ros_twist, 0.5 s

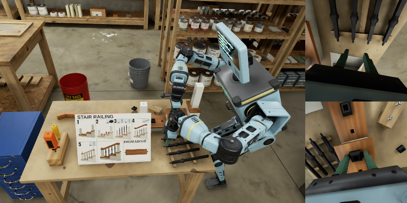R 502 -17 132, 1 0 -100, -1 -100 0, 44. L 581 192 99, 18 1 -98, 1 100 1, 44. Base. Camera 800 910 1058, -12 -74 -66, -99 11 7

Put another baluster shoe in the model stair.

right_twist: {linear: {x: -0.022, y: -0.059, z: 0.067}, angular: {x: 0.04, y: -0.01, z: 0.67}}
right_gripper: {position: 0.054}
left_twist: {linear: {x: 0.000, y: 0.000, z: 0.000}, angular: {x: 0.00, y: 0.00, z: 0.00}}
left_gripper: {position: 0.044}
cmd_vel: {linear: {x: 0.000, y: 0.000}, angular: {z: 0.000}}
